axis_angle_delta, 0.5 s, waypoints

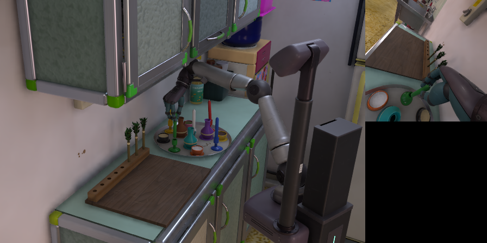R 612 145 168, -4 1 -100, -18 98 2, 6, tips 15 36 124, 24 56 126, 6 56 124, -10 43 56, -22 42 51. Base. Camera -867 1236 976, 72 -55 -41, -60 -80 3

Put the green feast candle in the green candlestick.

position: -0.2 0.1 -1.3; rotation: 0.28 0.96 0.00 0.9; gripper: 0.0; thumb: 0.2 1.3 -0.4; index: -0.2 -0.8 -0.3; middle: 0.0 -0.5 -0.3; ring: 0.0 0.0 0.0; little: 0.0 0.0 0.0
